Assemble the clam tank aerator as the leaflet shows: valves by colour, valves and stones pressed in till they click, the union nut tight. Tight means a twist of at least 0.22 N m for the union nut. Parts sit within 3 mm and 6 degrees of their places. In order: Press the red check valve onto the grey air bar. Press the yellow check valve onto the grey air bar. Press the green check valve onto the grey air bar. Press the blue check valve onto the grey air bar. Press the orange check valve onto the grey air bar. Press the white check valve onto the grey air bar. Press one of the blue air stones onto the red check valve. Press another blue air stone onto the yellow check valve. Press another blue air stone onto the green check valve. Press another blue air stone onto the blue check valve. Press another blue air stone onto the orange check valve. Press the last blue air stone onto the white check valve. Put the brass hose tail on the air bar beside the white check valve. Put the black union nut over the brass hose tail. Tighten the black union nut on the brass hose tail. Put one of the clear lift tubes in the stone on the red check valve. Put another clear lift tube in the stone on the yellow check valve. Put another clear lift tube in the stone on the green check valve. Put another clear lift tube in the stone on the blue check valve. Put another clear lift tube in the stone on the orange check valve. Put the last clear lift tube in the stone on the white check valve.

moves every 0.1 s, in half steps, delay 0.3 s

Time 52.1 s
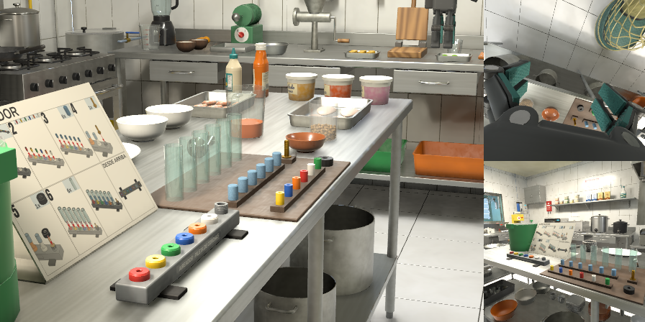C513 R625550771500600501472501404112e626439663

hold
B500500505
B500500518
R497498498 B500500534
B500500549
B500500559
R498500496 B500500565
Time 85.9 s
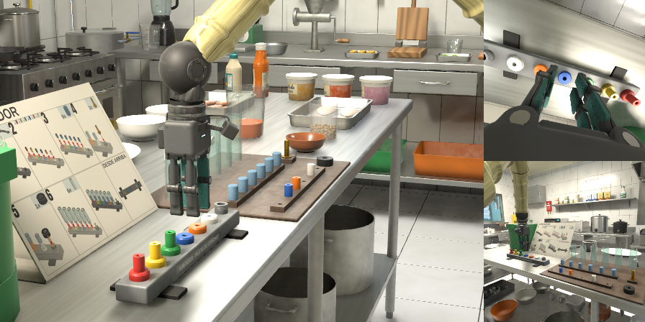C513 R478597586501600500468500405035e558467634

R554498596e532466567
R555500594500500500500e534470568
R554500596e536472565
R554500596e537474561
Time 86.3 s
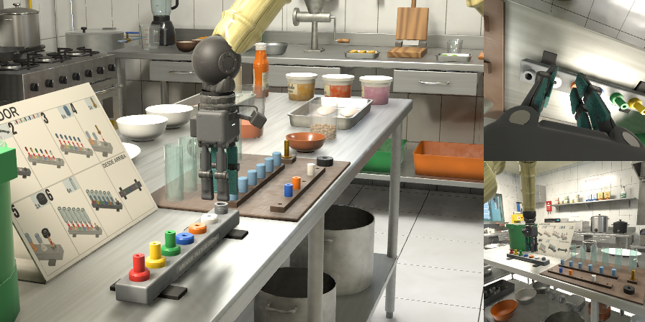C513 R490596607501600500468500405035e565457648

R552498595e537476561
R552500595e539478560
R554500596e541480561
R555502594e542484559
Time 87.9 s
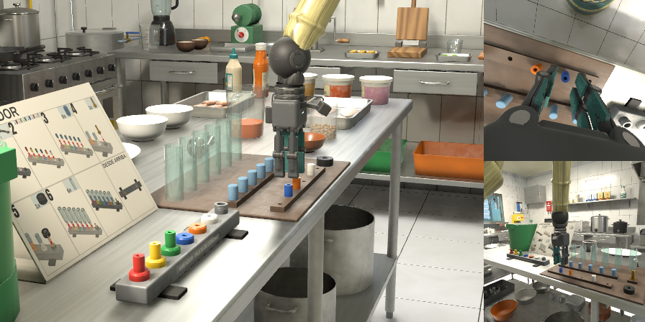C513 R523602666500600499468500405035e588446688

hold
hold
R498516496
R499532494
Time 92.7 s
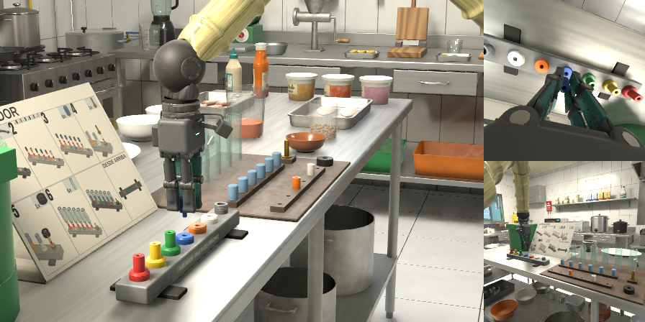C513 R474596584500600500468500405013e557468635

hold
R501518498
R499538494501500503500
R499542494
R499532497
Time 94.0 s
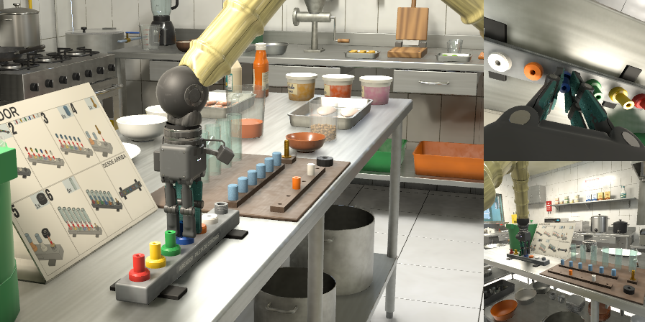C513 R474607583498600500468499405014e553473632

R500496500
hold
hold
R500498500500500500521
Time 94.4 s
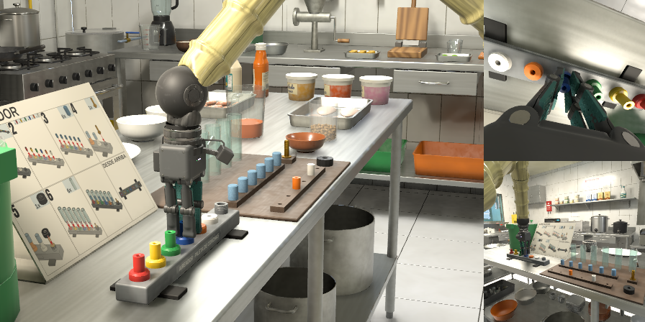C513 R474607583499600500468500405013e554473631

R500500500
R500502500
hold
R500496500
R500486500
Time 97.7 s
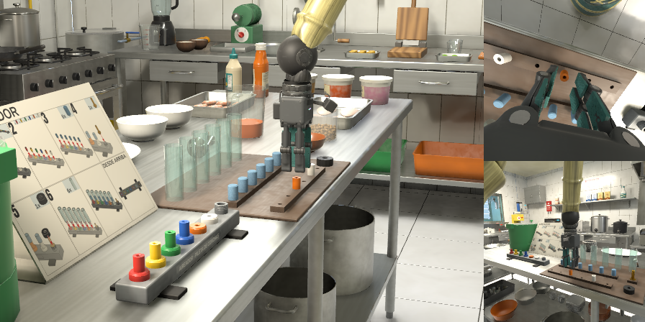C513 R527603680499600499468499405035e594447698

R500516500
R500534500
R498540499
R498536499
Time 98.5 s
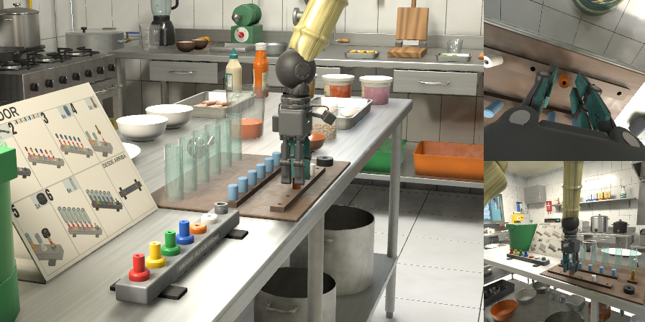C513 R527611680500600500468500405035e587450696

hold
hold
hold
hold
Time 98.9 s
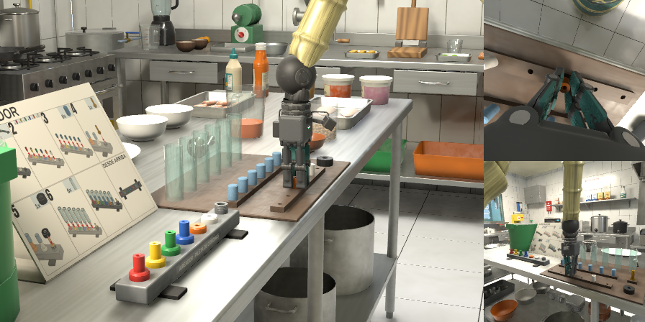C513 R527613680500600500468500405014e585451696

R500494500
R500488500
R501476498
R498464496
R491446484e537478503
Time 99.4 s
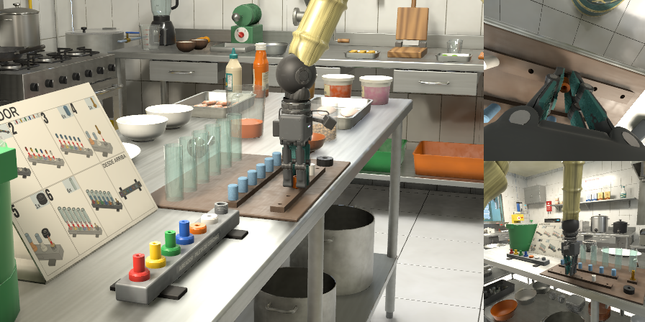C513 R527612680500600500468500405013e585451696

R482434466e537476496
R470442444e516482477
R458458426500500500500e490490462
R449476418e472500452
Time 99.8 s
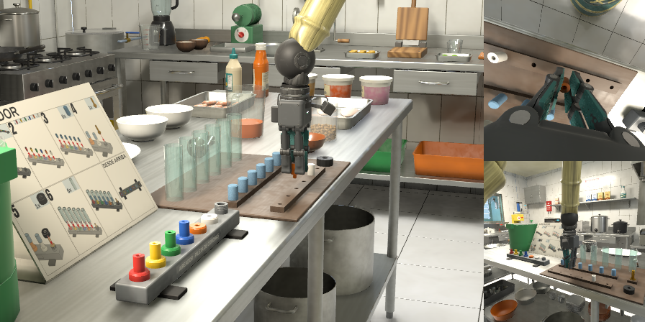C513 R526603678500600500468500405013e591447696

R449488415e461508450
R448496412e457512449
R448498412e455514448
R448500412e458516448
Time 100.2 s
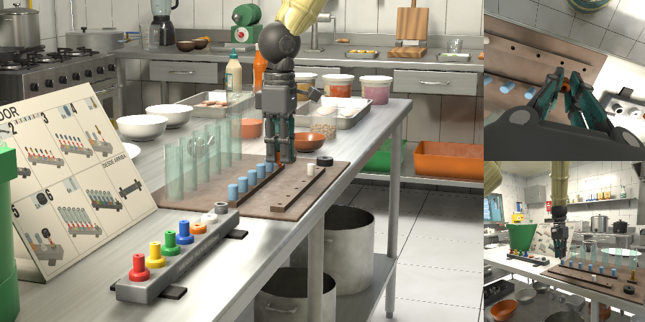C513 R516594661500600500468501405013e590444688

R450500413e461518447
R450500413e461520447
R450500413e462522446
R450500413e462522446
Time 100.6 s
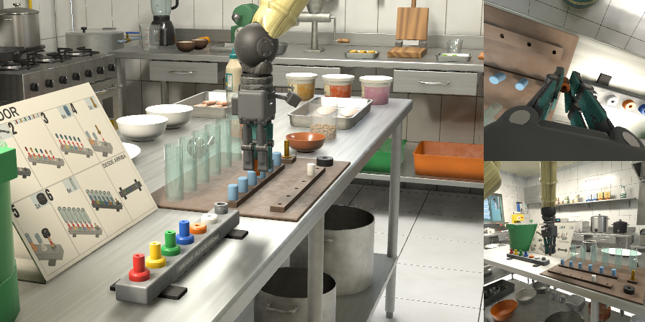C513 R505594642501600500468500405013e581447676

R450500413e463526444
R449502415e463528444
R450502416e465530445
R452502420e468530447
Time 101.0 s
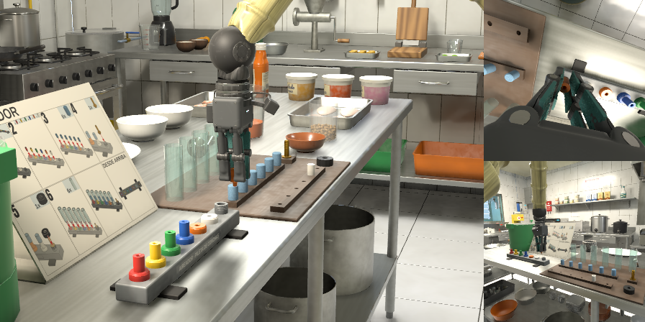C513 R493594622500600500468500405013e572452663

R458506426e472530452
R469508446e478526464
R479508467e484518477
R491504484e492508490
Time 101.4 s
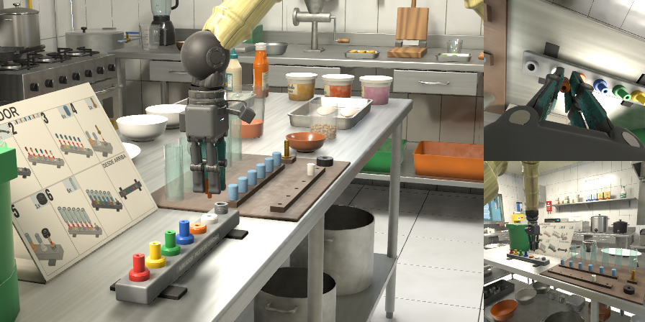C513 R482594604501600500468500405013e564459650

R498502496e497502498
Re499500502
hold
R500502500
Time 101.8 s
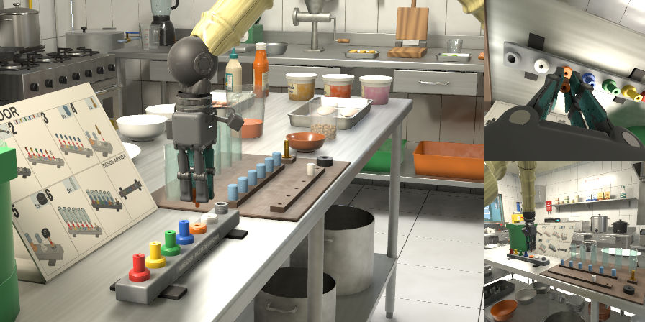C513 R479596597500600500468500405013e560463644

R499518497502500501500
R499534494
R501538496
R501534498
R500528500
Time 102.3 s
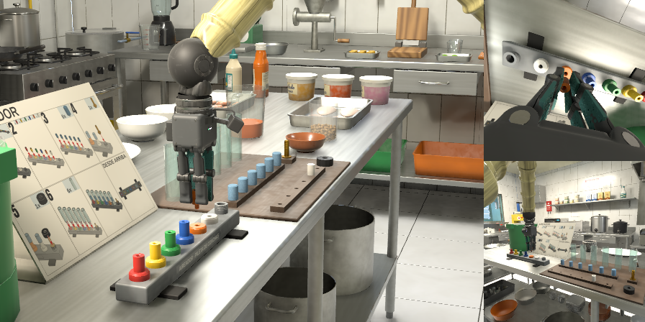C513 R478598597500600500468500405013e559464643

R500524500
R500530500e487518501
R499536502e486520500
R499534502
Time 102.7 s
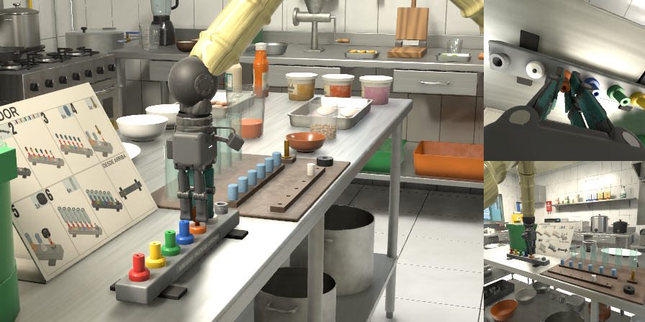C513 R478605597500600500468500405013e557467641

R499526502
R499512502
R499500502
R499496502
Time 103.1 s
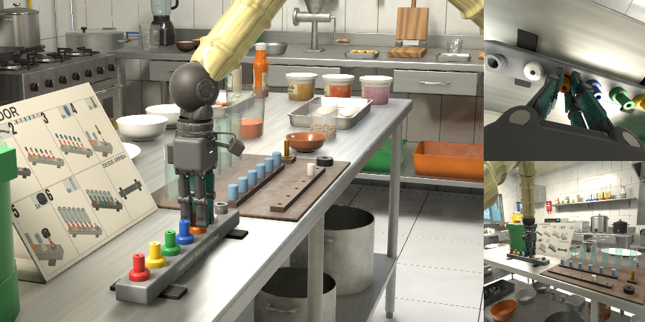C513 R479607597499600500468500405013e555469642

hold
hold
R500498500500500500521
R500500500
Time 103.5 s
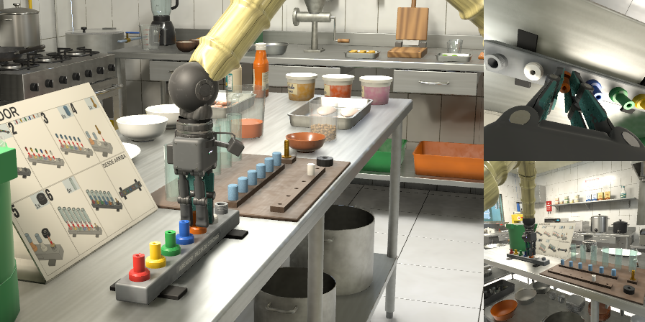C513 R479607597500600500468500405013e556469642

hold
R500500500
R500496500
R500488500
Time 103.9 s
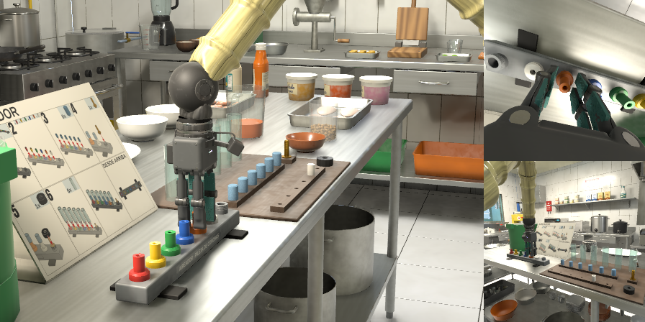C513 R478607597500600500468500405035e556469642

R500470500
R504456505
R520460535
R537470568
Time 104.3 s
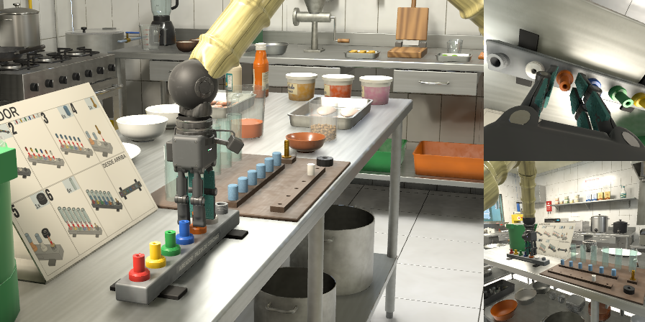C513 R478605597500600500468500405035e556468642

R544482585
R548492590e532468567
R548498590
R549498593
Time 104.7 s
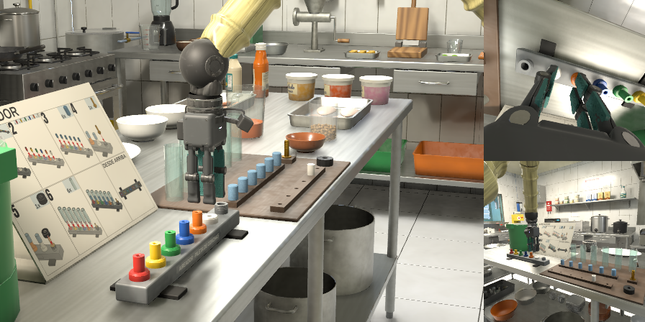C513 R484597607499600500468500405035e562461648

R549498593
R550500591
R548500590e535482562
R547500592e537484563
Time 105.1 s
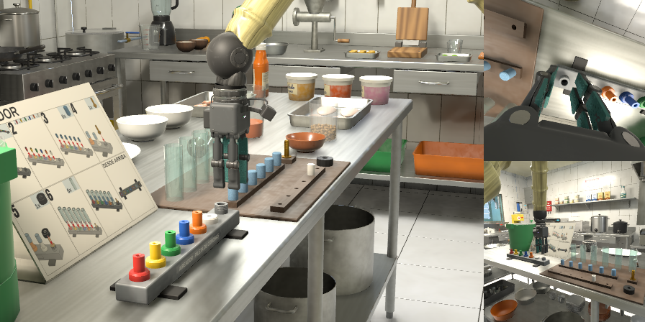C513 R494597627499600500468499405035e570454662

R549500593e539486560
R550500591e542486559
R549498588
R548498590
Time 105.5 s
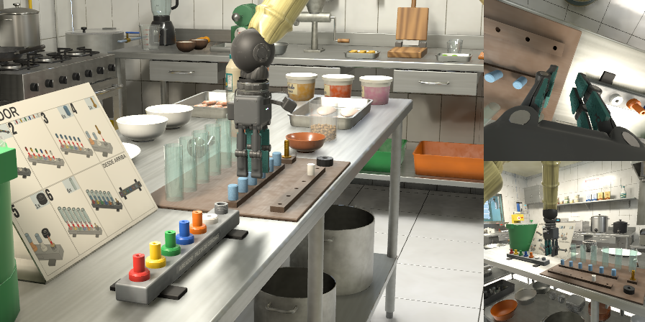C513 R505597648499600499468499405035e578450677

R547500592
R549500593
R549500593e549496559
R547500592e551500561
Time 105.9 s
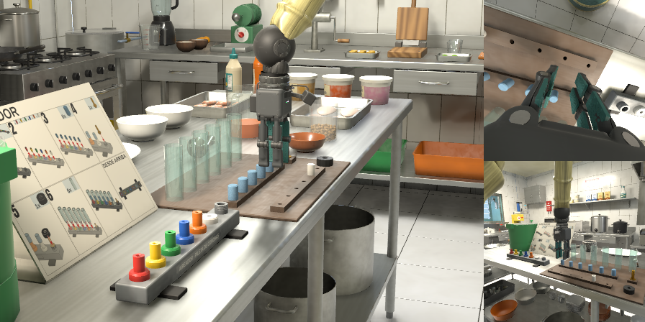C513 R516597669499600499468499405035e588447690

R547502592
R548504590
R545510583
R539518574
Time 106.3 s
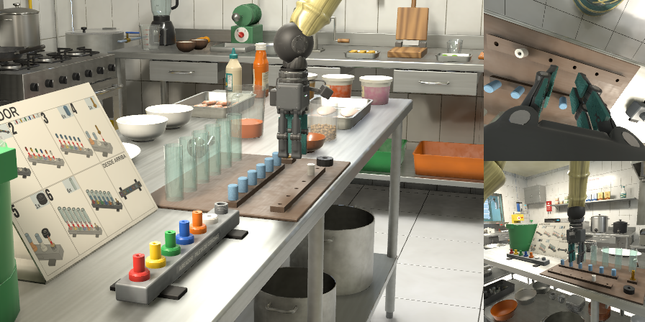C513 R527597689499600499468499405035e600446704

R525522553
R512524529e497512519
R505514511e493508510
Re494500498
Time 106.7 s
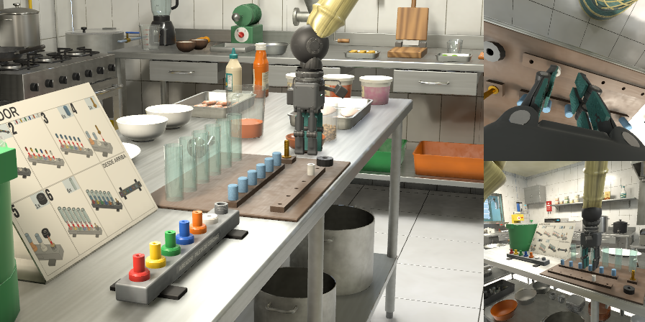C513 R536600707499600499468499405035e609447715

R501498498
R501500498500500500500
R500500500
R499502502
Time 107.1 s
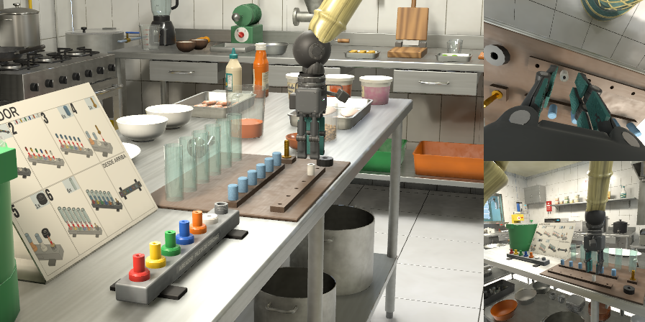C513 R537603709500600500468500405035e609449717

R500516500
R501530498
R500538500
R500536500
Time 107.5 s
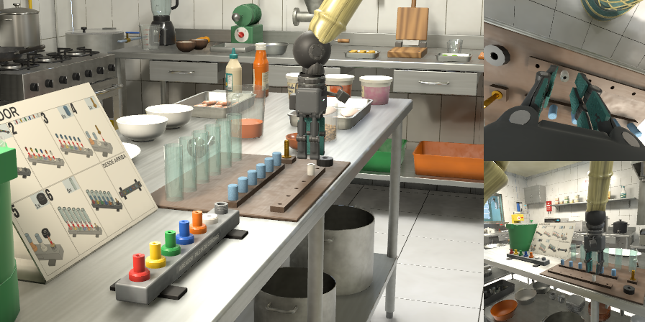C513 R537604710500600500468500405035e609449718

R500526500
R501514498500500500466
hold
hold
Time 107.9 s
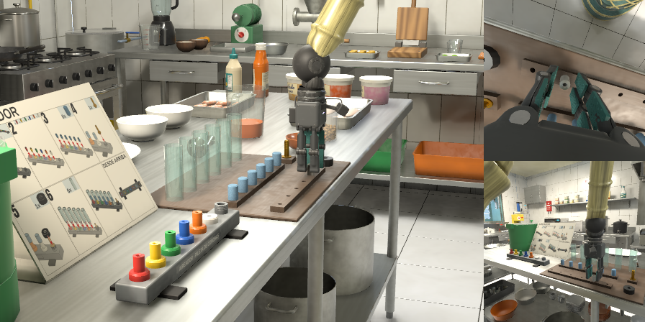C513 R537612710500600500468500405035e602452717

hold
hold
hold
hold
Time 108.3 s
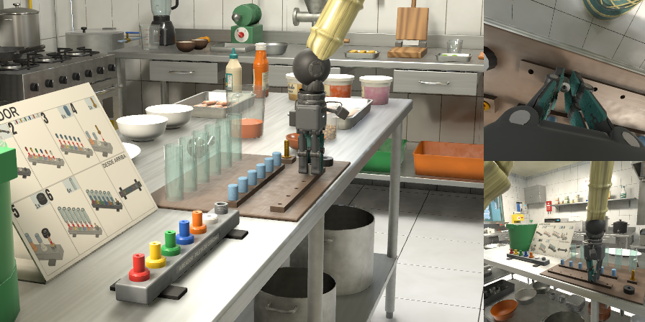C513 R537613710500600500468500405013e600453717

R500496500
R500490500
R501474498
R499458494
R492442480
R480434462e532474481
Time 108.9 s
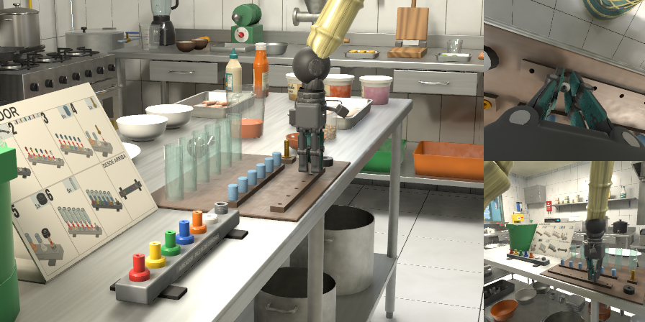C513 R537611710500600500468500405013e601453717

R466442439e508480470
R457460421e482486459
R451480412e462492453
R449492408e451498451
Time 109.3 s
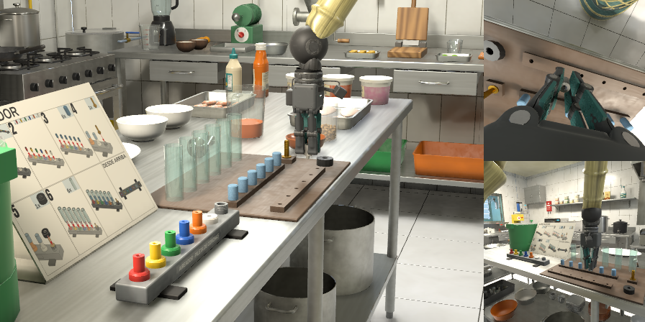C513 R534598704500600500468500405013e608447714

R450496409e450502449
R450498409e450504449
R449500408e449508447
R450500406e449510447
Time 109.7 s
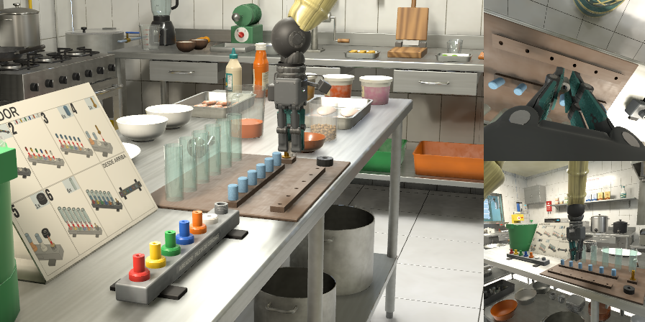C513 R523594684500600501468501405013e601445703

R450500406e452510446
R450500409499500502500e453512444
R450502409e456516444
R449502408e456518444
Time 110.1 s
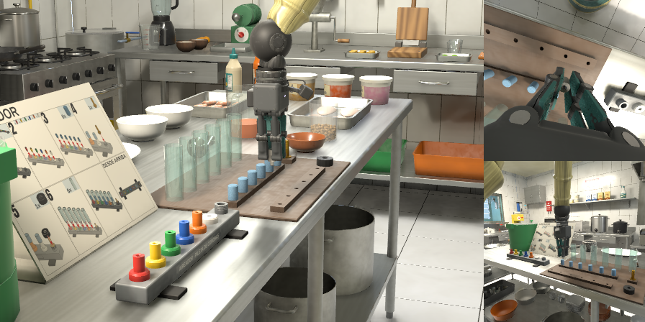C513 R512594664501600500468501405013e589446690

R449500408e457518442
R449500408e458520443
R449502408e461524443
R449502411e461526443
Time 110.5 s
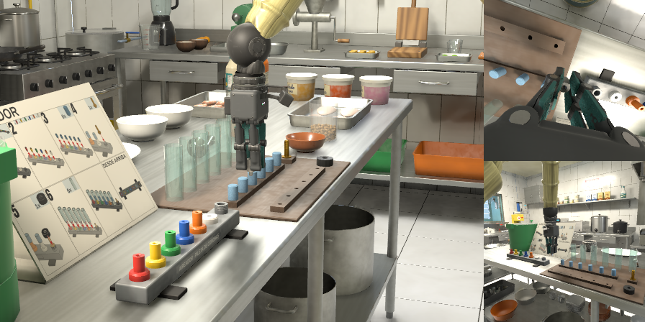C513 R501594643500600500468500405013e579449676

R453502416e465524445
R457504423e468524450
R468508443e474522463
R480510462e482516476
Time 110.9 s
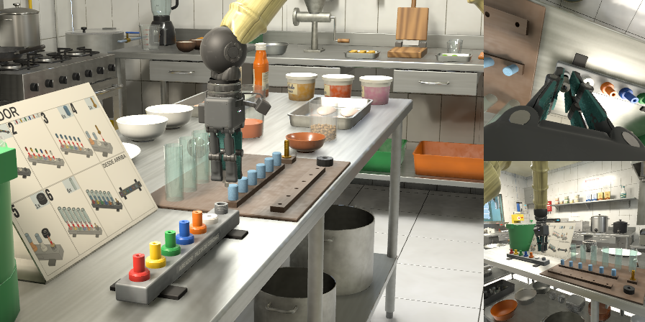C513 R490594623501600500468500405013e570454663

R489506483e491508489
Re499502497
hold
hold
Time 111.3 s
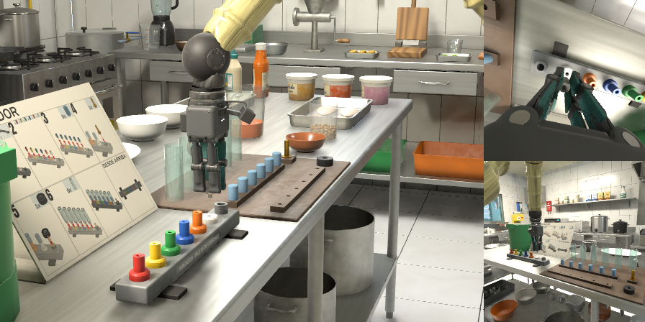C513 R483596611500600500468500405013e564459654

R501518496
R500536493
R499540494498500499500
R499532497
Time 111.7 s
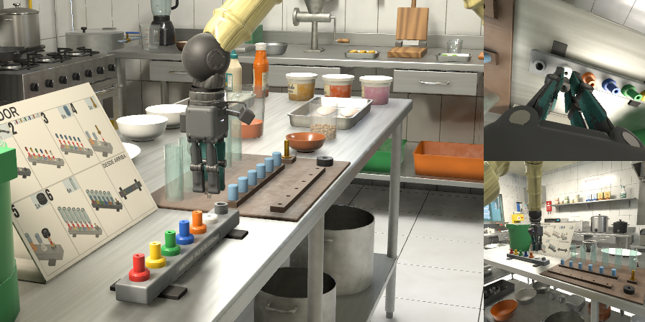C513 R483596611500600500468499405013e564459653

R502526501
R502524501
R500530500
R500536500e484520499
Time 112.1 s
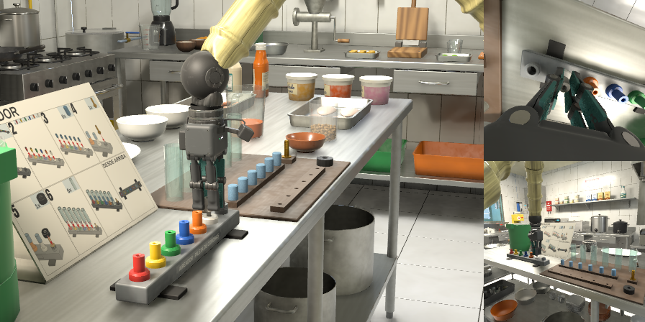C513 R483604610501600499468499405013e560463652

R500532500e484518502
R500524500
R500512500
R500498500
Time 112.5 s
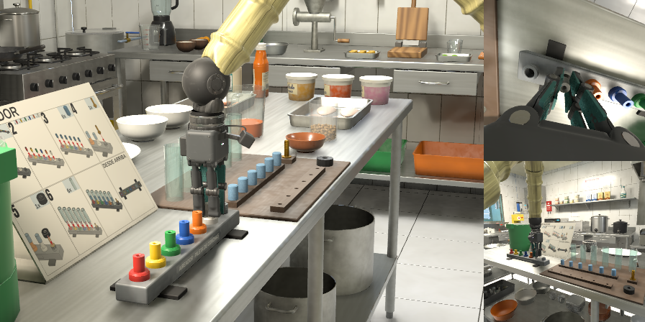C513 R483607610500600499468499405014e558465651

R500496500
R500494500
hold
hold
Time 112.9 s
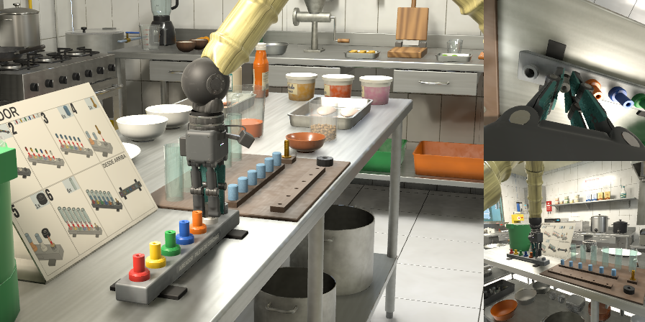C513 R483607610501600499468499405013e559465652

R500498500500500500521
R500500500
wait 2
R501496498
R501488498
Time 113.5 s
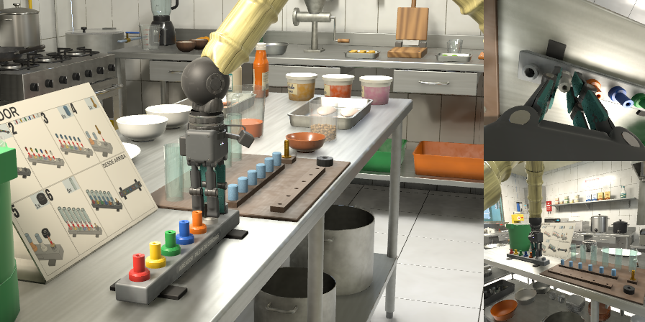C513 R483606610500600499468499405032e558465652

R502470501
R503456509500500500506
R510458543
R517472579e528476559
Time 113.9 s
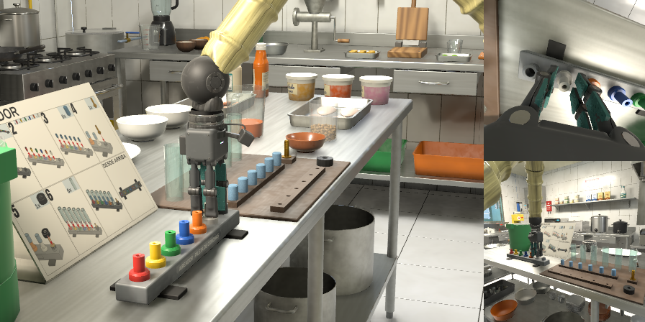C513 R483606610501600499468499405035e559464652

R521486601e527480571
R523494607e527484571
R521498605503500499500e525488570
R522502604
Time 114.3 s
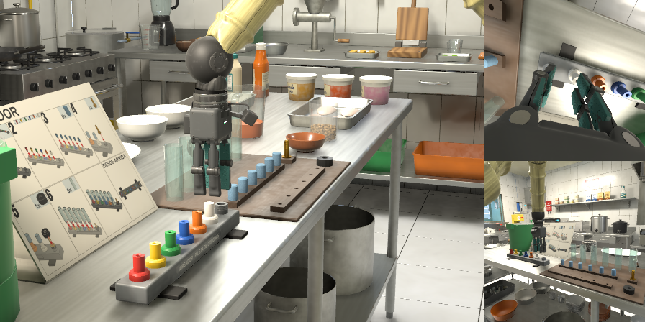C513 R485597620500600499468499405041e565459660

R521508601
R518512592
R513516564502500501500
R509520537
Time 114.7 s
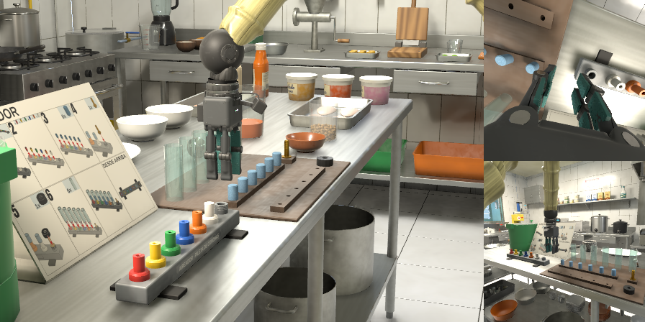C513 R490597643500600499468499405041e571456676

R504514515
R501504503
hold
hold
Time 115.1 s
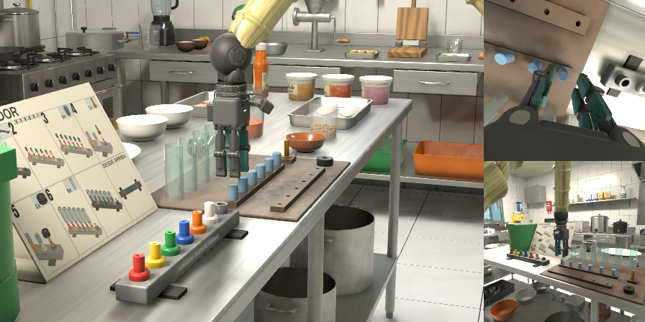C513 R493600659500600499468499405041e573456685

R499518497
R498536496
R499544497e475522498
R501540498e477522502
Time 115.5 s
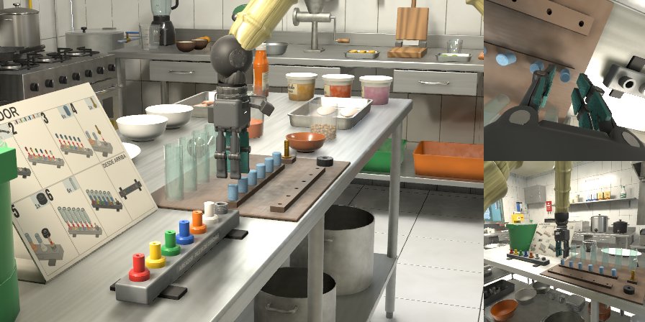C513 R493601659500600500468500405041e573456684

R503530499
R500518500500500500460
hold
hold
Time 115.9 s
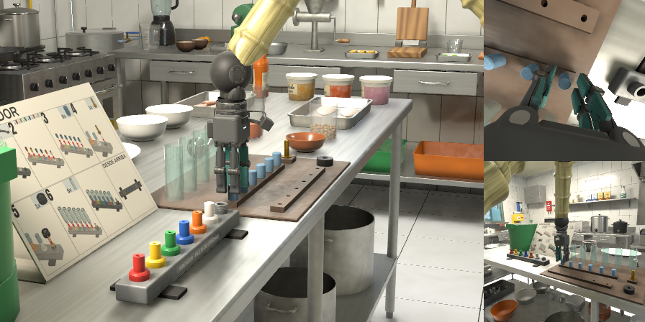C513 R493610659500600500468500405041e568461684

hold
R501498498
hold
hold
